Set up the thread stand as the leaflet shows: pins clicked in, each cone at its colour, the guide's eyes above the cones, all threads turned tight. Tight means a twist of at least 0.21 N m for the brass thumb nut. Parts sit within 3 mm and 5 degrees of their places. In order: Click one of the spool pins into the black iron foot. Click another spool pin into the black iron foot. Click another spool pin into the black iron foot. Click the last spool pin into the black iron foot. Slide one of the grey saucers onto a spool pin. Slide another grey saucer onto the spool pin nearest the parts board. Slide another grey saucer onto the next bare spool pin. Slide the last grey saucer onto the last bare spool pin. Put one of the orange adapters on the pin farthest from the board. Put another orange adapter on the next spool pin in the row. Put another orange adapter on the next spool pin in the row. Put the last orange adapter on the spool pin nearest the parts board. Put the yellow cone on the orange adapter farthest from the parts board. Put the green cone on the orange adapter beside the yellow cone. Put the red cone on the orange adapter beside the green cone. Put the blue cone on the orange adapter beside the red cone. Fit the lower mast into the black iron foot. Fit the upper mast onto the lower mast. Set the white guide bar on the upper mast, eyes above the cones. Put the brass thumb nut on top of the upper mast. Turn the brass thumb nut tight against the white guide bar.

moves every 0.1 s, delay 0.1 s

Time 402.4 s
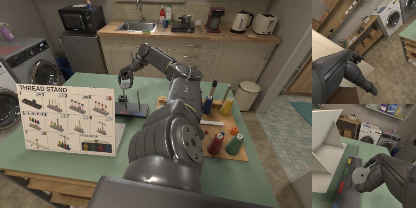C542 R457610408483591462409501542034t512507604i513570606m506538553r491536547l482535543e524570353 L397536204500600500599500484081t513510603i518411604m503410605r489410602l476412586e456498133 E420542

R496503488t501507500i501493499
R498504493t501508500i501491499m500500501
R500504496t500509500m500501499r500500499l500500499
R501503498t500507500i500494500
Rt500505500i500496500m500499500r500499500l500500499
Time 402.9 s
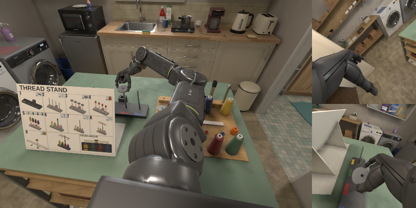C542 R455612403483591462409501542034t513506604i513570605m505537555r491536549l482534545e527572352 L397536204500600500599500484081t513510603i518411604m503410605r489410602l476412586e456498133 E420542

R501500499t500504500m500499502l500500501
Rr500499502l500500502
Rt500506500i500494500
Rt500507500r500500501
Rt501508500i501493500m500500499r500501499l501500500
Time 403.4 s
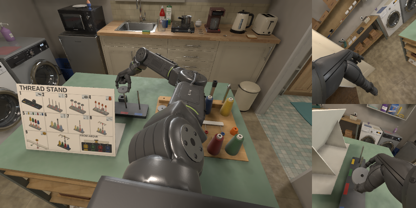C542 R455613403483591462409501542034t512506604i513570605m505537556r491534550l482534546e527572352 L397536204500600500599500484081t513510603i518411604m503410605r489410602l476412586e456498133 E420542

Rl501500499
Rt501508500i501492500
Rt500509500i500491500m500501499r500500499l500500499
Ri500491499m500501498l500501499
R501498498t500510500i500490499r500501498l500501499
R502498497t501512499i501488499l500501499
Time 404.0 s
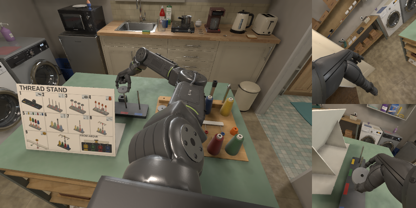C542 R455613403483591462409501542034t512507605i513570605m505538554r492535549l482535544e527572352 L397536204500600500599500484081t513510603i518411604m503410605r489410602l476412586e456498133 E420542

Rt501511499i501489499m500500499l500500499
Rt501510499i501491499
Rt500508500i500492500
Rt500506500i500494500m500500501r500500501
Rt500504500i500495500m500499502r500499502l501499501
R501499499m500499503l501499502
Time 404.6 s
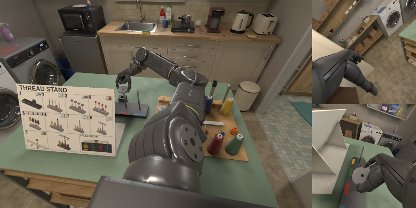C542 R455612403483591462409501542034t512507604i513570606m506538553r492536548l482535543e528573351 L397536204500600500599500484081t513510603i518411604m503410605r489410602l476412586e456498133 E420542

R501503499t501507500i501493500
R500509499t501508500i501492500e500499499
R500518499m500501499r500500499e498501500
R501526499501500500500i500491499l500501499e497502501
R501532499t500509500m500501498r500501499e495507500
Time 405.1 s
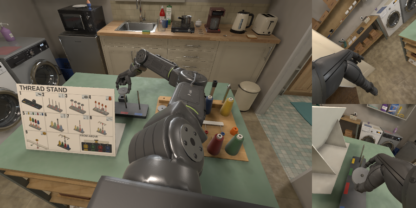C542 R455615403483591462409501542034t513507604i513570606m505537556r492535549l482534545e527573352 L397536204500600500599500484081t513510603i518411604m503410605r489410602l476412586e456498133 E420542

R501535499i500491499r500501499e493510500
R500536499t500508500l500500499e491511500
R500536499t501507500i501493500
R501536499t501506500i501494500m500499501l500499500
R501535499t500506500i500495500r500499501l500499501
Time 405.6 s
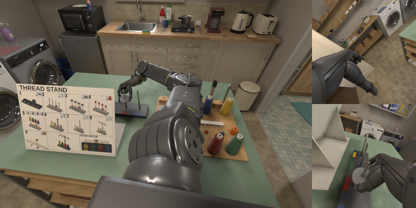C542 R455630403483591463409500542034t512506605i512570605m505538554r492536548l482535544e525576351 L397536204500600500599500484081t513510603i518411604m503410605r489410602l476412586e456498133 E420542

R501532499t500507500i500493500
R500526498t500509499i500491499
R500517498t500511499i501489499m500501499r500501499l500501499
R501510499
Rt501508500i501491500
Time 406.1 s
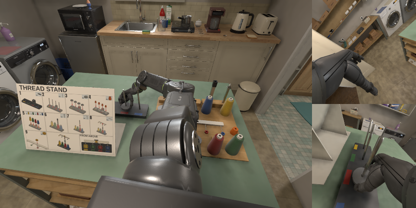C542 R454643403483591463409500542034t512507604i512570605m506537555r492535549l482534544e520582350 L397536204500600500599500484081t513510603i518411604m503410605r489410602l476412586e456498133 E420542

Rt501506500i501494500
Rt501504500i501495500m500499501r500499501l501500501
Rt500503500i500496500m500499502r500499502l501499502
R501499498m500499503r500499503
Rt500505500i500495500l500499502
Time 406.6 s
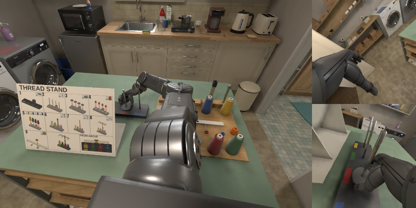C542 R455644403484591463409501542034t512506604i513570605m506537555r492535549l482534544e519583350 L397536204500600500599500484081t513510603i518411604m503410605r489410602l476412586e456498133 E420542

Rt500502500i500497500m500500501r499500500l500500501
Rt501500500i501500500m500500498r500500498l500501499
Rt500499500i500501500
Rt500498500i500502500
Rt500497500i500502500
R501498499t500497500i500503500
Rt500493500i500510500m500500503r500500502l500499502
Ri500510500m500500505r500500503
Rt501496500i500505500m500500505r500499503
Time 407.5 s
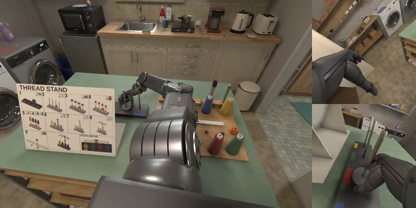C542 R455644403484591463409501542042t512502604i513576606m505537555r492535549l482534545e519583350 L397536204500600500599500484081t513510603i518411604m503410605r489410602l476412586e456498133 E420542

Rm500500504r500500502l500500501
R501498498m500500503r500500502l500500501
R501497498l500500501
R502493500r500500502l500500501
R504488504r500499502l501499503
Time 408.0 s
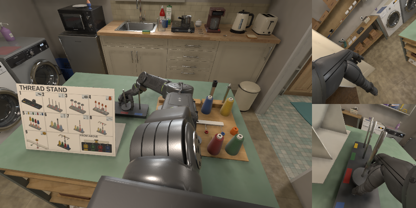C542 R455644403483591463409500542048t513498604i513581606m505536562r492534553l482534547e519583350 L397536204500600500599500484081t513510603i518411604m503410605r489410602l476412586e456498133 E420542

R508482510
R514478516
R523476517500501500500
R534479513499502500500
R546486504499502500500e526491495
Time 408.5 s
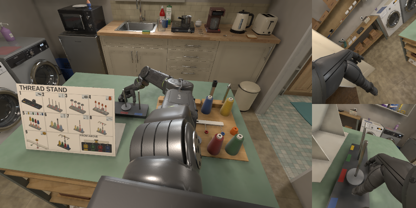C542 R458637408483591463409500542048t513498604i513581606m505536562r492533555l482533550e519580352 L397536204500600500599500484081t513510603i518411604m503410605r489410602l476412586e456498133 E420542

R556492494499503501500e541496488
R563497487499504501500e550500481
R566498482499504501500
R566498479499504500500
R564498474499504500500e548510466
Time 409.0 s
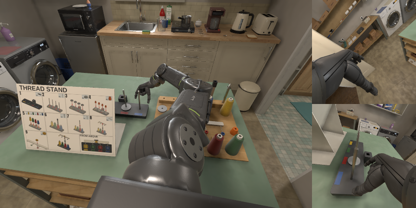C542 R481634407480591463411500547048t513498604i513581606m505536562r492533555l482533550e535578347 L397536204500600500599500484081t513510603i518411604m503410605r489410602l476412586e456498133 E420542

R562499469499504500500
R560499464499504501500
R559500461498504501500
R558500459498504501500
R556501458498504501500e536499455
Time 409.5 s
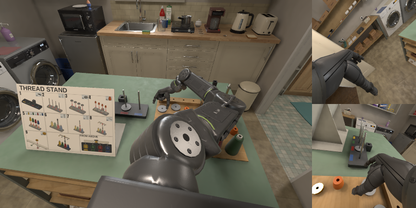C542 R506634395477590463415499552048t513498604i513581606m505536562r492533555l482533550e555582331 L397536204500600500599500484081t513510603i518411604m503410605r489410602l476412586e456498134 E420542

R553503457498504501500
R550506454498504501500
R546509451498504501500
R542512447498504501500e518509445
R539515445499504501500e514511444
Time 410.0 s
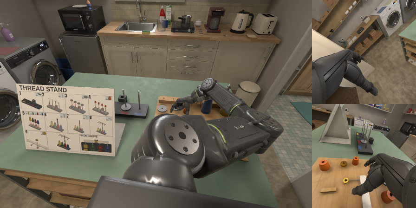C542 R528635378474589463418500557048t513498604i513581606m505536562r492533555l482533550e569582311 L397536205500600500599500484081t513510603i518411604m503410605r489410602l476412586e456498134 E420542

R536516447499504501500e509510447
R532515451498503500500e506507453
R525513460498502500500
R518509471499502500500
R510506482
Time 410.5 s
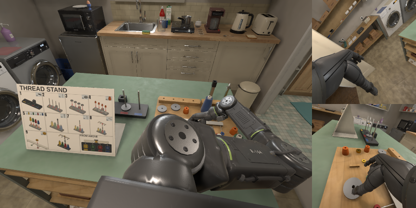C542 R544641358471589464421500562048t513498604i513581606m505536562r492533555l482533550e573586290 L397536205500600500599500484081t513510603i518411604m503410605r489410602l476412586e456498134 E420542

hold
R501501497499500500500
hold
hold
hold
